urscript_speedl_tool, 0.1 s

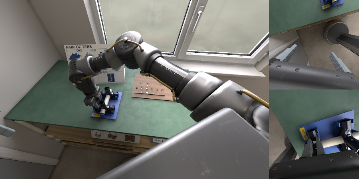R -231 577 348, 0 100 0, 19 0 98, 15. L -420 320 135, 0 100 0, 82 0 -57, 110. Base. Camera 654, 0 77 63, 100 0 0

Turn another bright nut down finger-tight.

speedl(in_tool([0.002, -0.015, -0.001, -0.01, -0.02, -1.78]), a=5) # right
rq_move(235) # right
speedl(in_tool([0.000, 0.000, 0.000, 0.00, 0.00, 0.00]), a=5) # left
rq_move(0) # left
set_base([0.000, 0.000, 0.00])
